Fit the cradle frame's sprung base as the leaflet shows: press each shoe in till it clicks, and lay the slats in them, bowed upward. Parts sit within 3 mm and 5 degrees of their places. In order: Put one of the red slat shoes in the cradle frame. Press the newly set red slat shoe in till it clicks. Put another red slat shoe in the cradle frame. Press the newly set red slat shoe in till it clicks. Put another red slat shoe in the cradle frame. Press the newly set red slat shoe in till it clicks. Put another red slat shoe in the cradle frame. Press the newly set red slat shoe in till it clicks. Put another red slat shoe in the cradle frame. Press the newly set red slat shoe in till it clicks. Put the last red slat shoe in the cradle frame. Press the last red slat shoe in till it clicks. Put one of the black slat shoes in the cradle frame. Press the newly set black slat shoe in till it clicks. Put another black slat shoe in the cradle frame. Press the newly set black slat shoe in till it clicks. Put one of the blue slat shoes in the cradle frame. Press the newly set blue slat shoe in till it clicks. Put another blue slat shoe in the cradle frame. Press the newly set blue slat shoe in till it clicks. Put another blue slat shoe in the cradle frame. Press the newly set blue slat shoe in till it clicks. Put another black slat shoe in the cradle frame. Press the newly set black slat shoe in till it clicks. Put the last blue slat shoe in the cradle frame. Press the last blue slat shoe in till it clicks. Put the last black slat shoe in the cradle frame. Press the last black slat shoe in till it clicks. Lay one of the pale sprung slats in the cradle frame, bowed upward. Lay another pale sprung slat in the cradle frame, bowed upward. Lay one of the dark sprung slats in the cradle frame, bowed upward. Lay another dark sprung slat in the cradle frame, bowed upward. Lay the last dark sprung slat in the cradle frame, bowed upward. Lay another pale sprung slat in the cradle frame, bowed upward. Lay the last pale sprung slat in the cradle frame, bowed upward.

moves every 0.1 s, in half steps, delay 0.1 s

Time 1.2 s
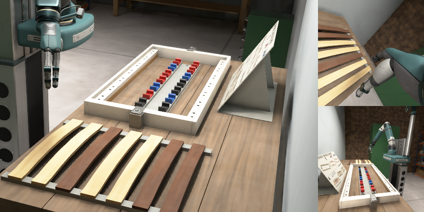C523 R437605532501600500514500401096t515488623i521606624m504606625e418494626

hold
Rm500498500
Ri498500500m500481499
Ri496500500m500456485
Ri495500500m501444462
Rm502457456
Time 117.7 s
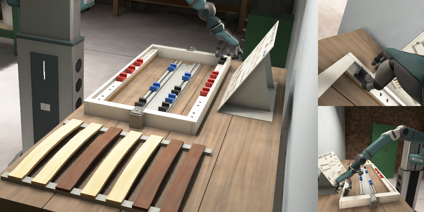C523 R587649728500600500598500479022t517522606i516573608m507544574e486547746

R502534501
R499528502
R497532501500500500500
R500536500
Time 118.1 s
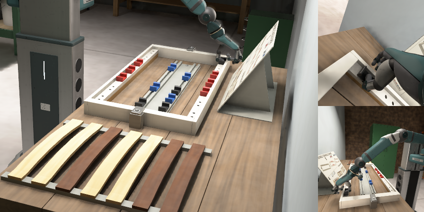C523 R587653728500600500598500479021t516522605i517572608m507544574e487551746

R500534500
Rt501499503
hold
hold
R501518503t500498504
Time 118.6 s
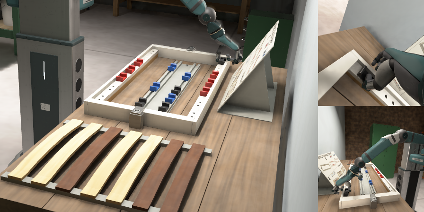C523 R587653728499600500598501479021t517522605i517572608m507544574e487552746

R499498502
R485470499
R463448494498500499500t500498503
R434454489499500502500t500499500
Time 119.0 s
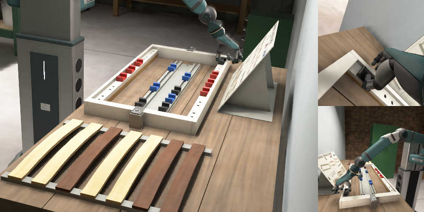C523 R585649728499600500598501479022t517521608i517572608m506544574e485542745

R408484483499502506500t500500498
R398506478498504508500t500501498
R396510473498504508500
R400514468499506506500
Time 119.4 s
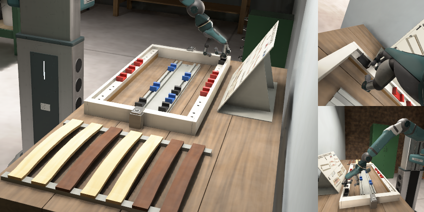C523 R567646724496600499597504478022t517521607i517572608m506544574e480528743

R409518463499510502500
R431518467499508502500
R453512478499506502500
R477506487
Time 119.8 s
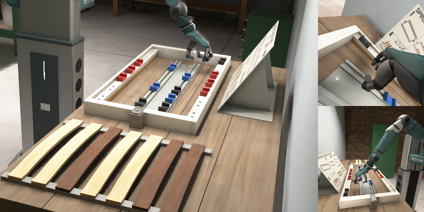C523 R551649718495600498596505473022t517521607i517572608m507544574e476523739

hold
hold
hold
R498500499
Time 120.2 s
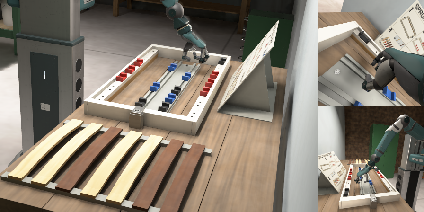C523 R549650717494600498596505472022t517521607i517572608m507544574e476523738

B494500500
B484500500
B472500500
B461500500
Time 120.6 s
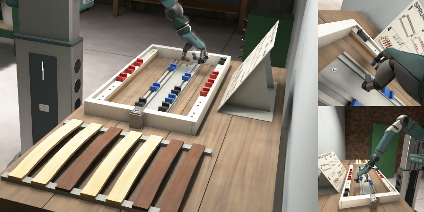C523 R547650711494600498596505472022t517521607i517572608m506544574e474522733

R500500500 B451500500
B443500500
B437500500
B432500500
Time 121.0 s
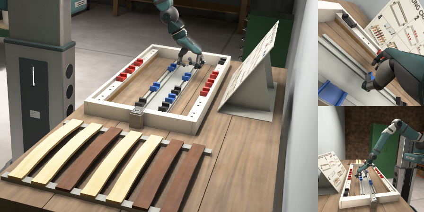C523 R540650690494600498596505472022t517521607i517572608m506544574e468523711

B430500500
B430500500
B432500500
B437500500
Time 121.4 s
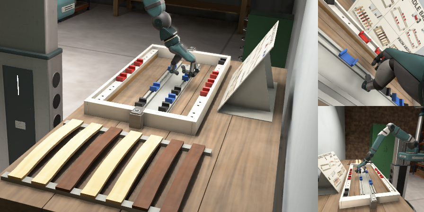C523 R532650663494600499596505472022t517521607i517572608m506544574e460523684

B444500501
B452500501
B461500500
B472500500
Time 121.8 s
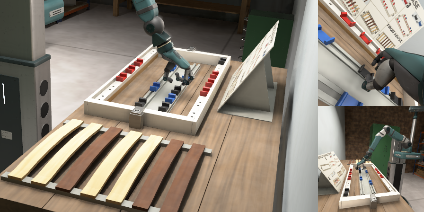C523 R526650643494600499596505472022t517521607i517572608m507544574e454523664

B484500500
hold
hold
hold
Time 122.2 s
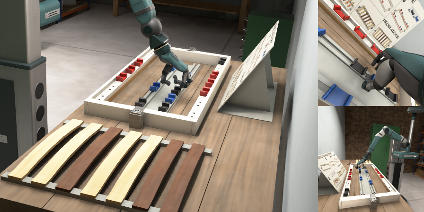C523 R525650639494600498596505472022t517521607i517572608m507544574e452523661

hold
R500512500
R501524503
R501532503
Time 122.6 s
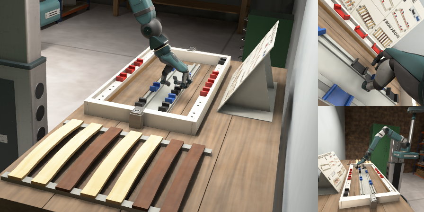C523 R525652640494600499596505472022t517521607i517572608m507544574e453524660

R501530503t501505500i501495500
R499520502
R499510502i500495500
Ri500495500
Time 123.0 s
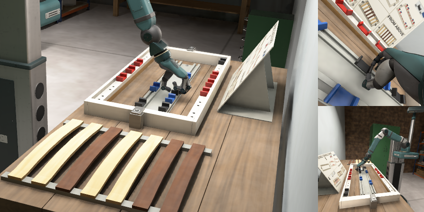C523 R525657640494600499596505472015t517525607i517567608m507544574e455528660

Rt500502500i501495500
Ri501495500
Rt499499499i500499499
Rt500502498i501497498m500500498
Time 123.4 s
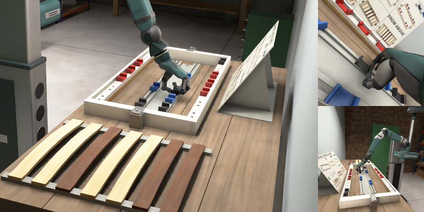C523 R525657640494600499596505472013t517526607i518564608m507544574e455528660

R500500500t500505497i501494496m500500497
R500496500t501506497i501494497
R500482500t500507498i501492497m500500497
R497464501m500500497
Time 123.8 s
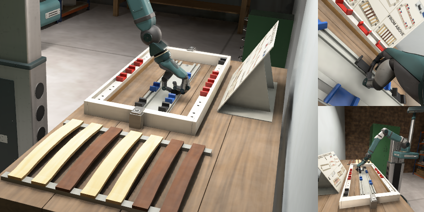C523 R525655640494600499596505472012t518528606i518564608m507544571e454527660

R486444507t500506498m500500497
R467434513m500500497
R438452524500500500500
R411478533t500505498m500500497
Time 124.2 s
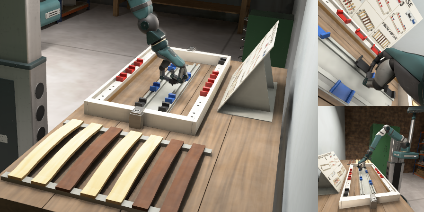C523 R518644642495600498596505472011t518528606i518565608m507544567e449515662

R395494539501500498500
R393496540m500500497
R393496540500498500500
R395498539500498500500
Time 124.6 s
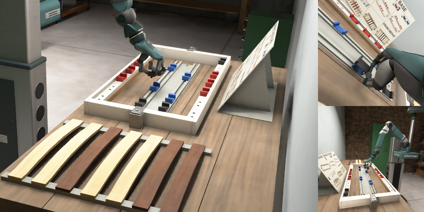C523 R497643650496600498596503472011t518528606i518565608m507544564e442506665

R398498538m500501498
R405498537500498500500
R425496528
R449498520500500500500
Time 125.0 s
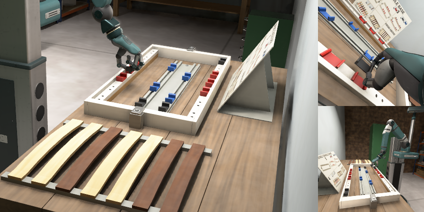C523 R478642657497600497596502473012t518528606i518565608m507545562e439501666

R475500510
R492502503500500500500
hold
R500500500
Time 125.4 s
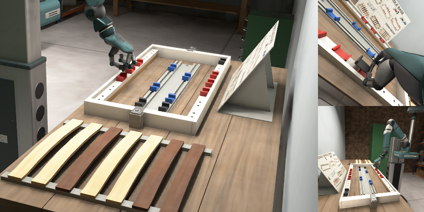C523 R474642658498600498596502473012t518528606i518565608m507545562e438501667

hold
B505500500
B514500500
B526500500
B537500500
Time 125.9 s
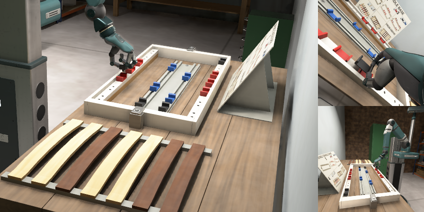C523 R475642662498600498596502473012t518528606i518565608m507545562e440501672

B546500500
B554500500
B561500501
B566500501
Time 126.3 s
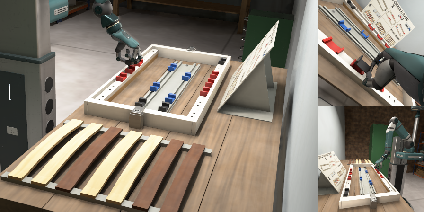C523 R481642681497600498596502473012t518528606i518565608m507545562e446501692

B570500500
B571500500
B571500500
B570500501
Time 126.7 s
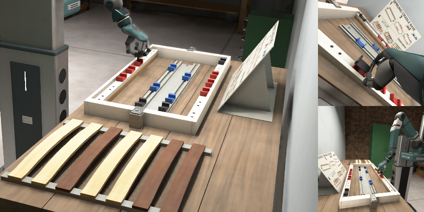C523 R489642708497600498596502473012t518528606i518565608m507545562e454501720

B567500500
B561500500
B554500500
B546500501
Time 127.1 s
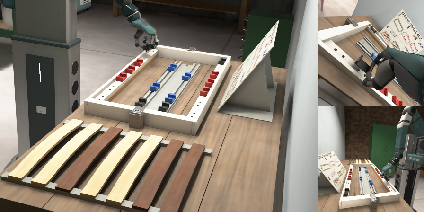C523 R497642734497600497596502473012t518528606i518565608m507545562e462501744

B537500500
B526500500
B515500500
hold
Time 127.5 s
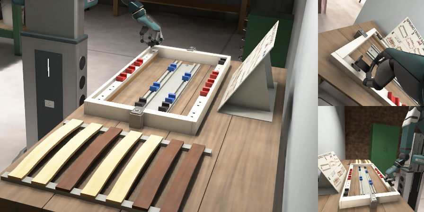C523 R501642747497600497596502474012t518528606i518565608m507545562e465501756

hold
hold
hold
R500514500
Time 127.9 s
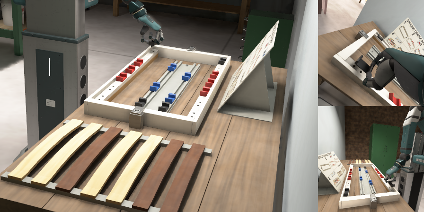C523 R501642748497600498596502474012t518528606i518565608m507545562e465501756

R501528498500498500500
R501532498
R502526501498498499500
R499520502
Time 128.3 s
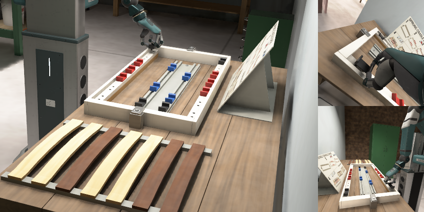C523 R501647747497600497597502474012t518528606i518565608m507545562e470506754

R500514500
R500508500
hold
hold
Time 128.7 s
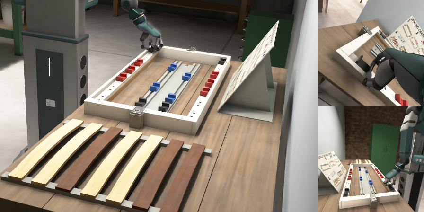C523 R501649748498600497597501475012t518528606i518565608m507545562e471508754

Rt500502499i501495498
Rt501500500i500499500
Rt500498500i500502500
Rt500495502i500504500
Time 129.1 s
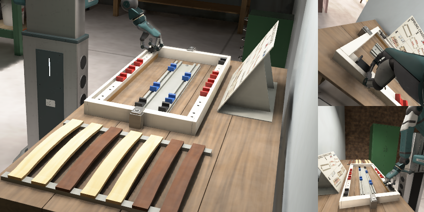C523 R501650748498600497597501475013t518528606i517566609m507545562e471508754

Rt499492501i499507499m500499503
Rt499491502i499507499m500499506
Rt498492501i499504499
Rt499495500i500501500m500500506
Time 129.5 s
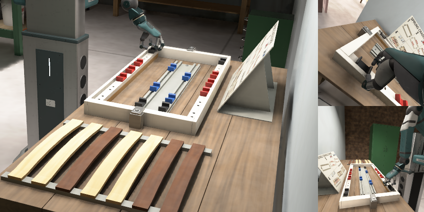C523 R501649748498600497597502475023t517521607i517573608m507544567e471508754

R497494501t499496500i500499500m500500506
R496480505
R489478519503500499500t500502500m500500503
R478490538506500496500t501504500
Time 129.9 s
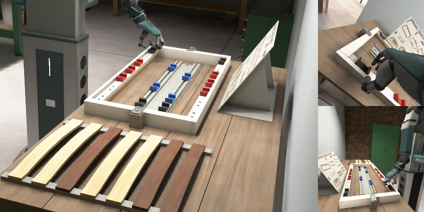C523 R500647749498600497597502475026t516518607i517572608m507544573e469505755

R477508540506500496500
R486528524504500497500m500500501
R496536509t500501500
R499534502
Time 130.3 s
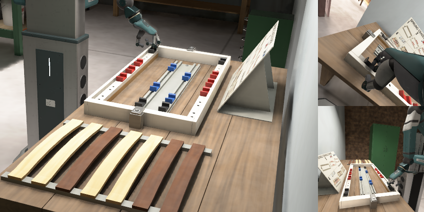C523 R497651754500600500597500475022t517521607i517572608m507544574e473510757

R499528502
R499528502
R496530503
Ri499502505
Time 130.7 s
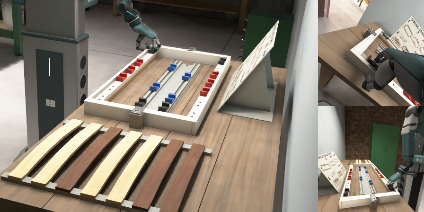C523 R498653754503600500597498474020t517522606i517570603m507544574e476514756

Ri499503506
Ri499503507
Ri498504508m499500500
Ri498504509
Ri498505509m499499500
R495518502i498506509
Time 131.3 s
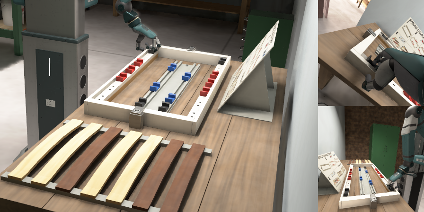C523 R498653754504600500596496474020t517522606i517570604m506544574e476514756

R495502502m501500500
R504482500501498507500i498508509
R521458497501500503500
R551454491503502499500i499506503
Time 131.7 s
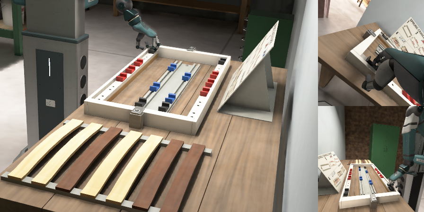C523 R498650755502600500597499474023t517522606i516575613m506543574e472508758

R577472488503504493500i500499497
R595498485504506491500i501497496
R604510485504504491500i501496496
R603514484i501497496
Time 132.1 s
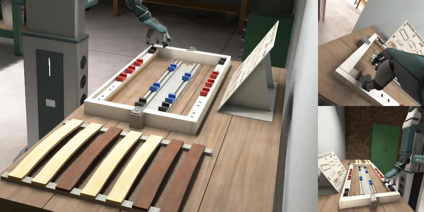C523 R515646752506600503596495471023t517521607i516575611m507544574e472508758

R596516488
R582516490
R561512493
R535506497
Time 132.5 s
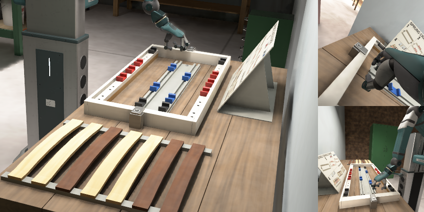C523 R533649750507600504595494471022t517522606i517573607m507544574e477514758

R514502498499500497500
hold
hold
hold
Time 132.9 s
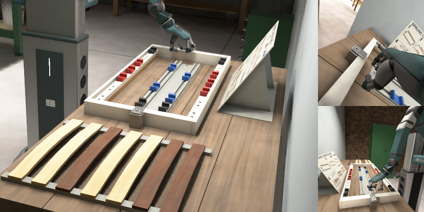C523 R537650750508600504595493471022t517522606i517573607m507544574e477515758

R499500502 B497500500
B486500500
B471500500
B456500500
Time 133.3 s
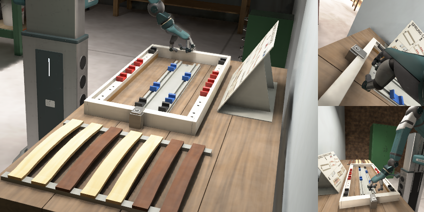C523 R536650747508600503596493471022t517522606i517573607m507544574e476515753

B446500500
B440500501
B438500501
B442500500
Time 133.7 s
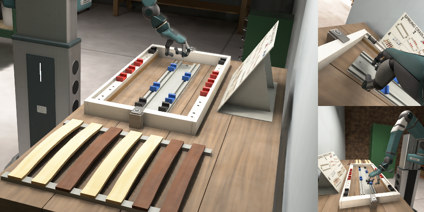C523 R529650725508600504596493471022t517522606i517573607m507544574e469515731

B450500500
B462500500
B476500500
hold
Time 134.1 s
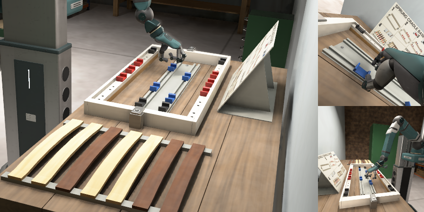C523 R524650707509600504596493471022t517522606i517573607m507544574e464515715

hold
hold
hold
hold
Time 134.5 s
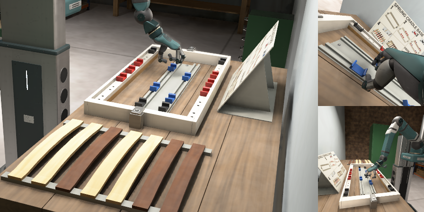C523 R523650706508600504596493471022t517522606i517573607m507544574e464515715

hold
hold
R501512503500500500500
R500524504
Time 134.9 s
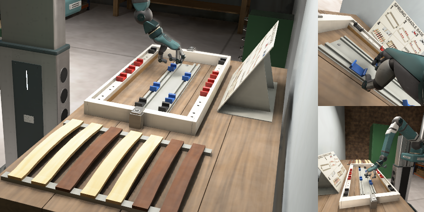C523 R523650706509600504596493471022t517522606i517573607m507544574e465516715

R501530507
R504528506500500500500t500502500i500495500
R501520503
R499512502t501504500
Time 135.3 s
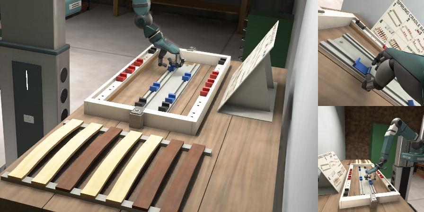C523 R524656707508600504596493472020t517522607i517571607m507544574e468521715

Ri501495500
Rt501503500i501495500
Rt500502500
Rt500503500
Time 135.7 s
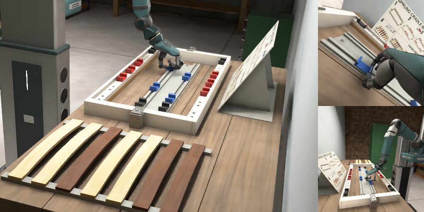C523 R524657707508600504596493472014t517526607i518565608m507544574e468521715

Rt500500499
R500500500500500500500t500503498i500496498m500500497
R500496500t500505497i501494497
R500484500m500500497
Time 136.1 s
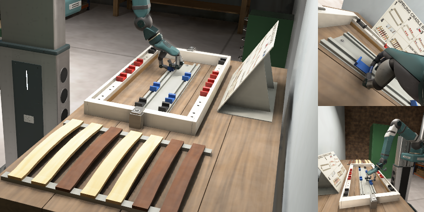C523 R524657707508600504596493472012t517527606i518564607m507544573e468521715

R502466501t500507498i501492498m500500497
R510448498i501492497m500500497
R524438496m500500497
R557452492m500500497
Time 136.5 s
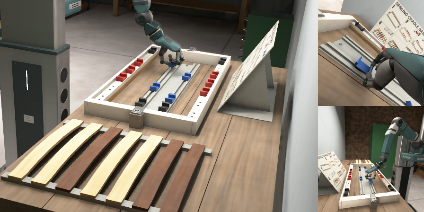C523 R525649707509600504596493472012t517527607i518564608m507544569e464514715

R587474488501500503500
R604490487m500500497
R606494486501498503500
R604494485m500500497
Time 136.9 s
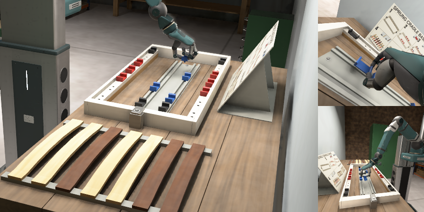C523 R543644705507600505596495472012t517528607i518564608m507544566e466518716

R603494484
R600496485500500500500
R593496486m500501499
R573496490500500500500
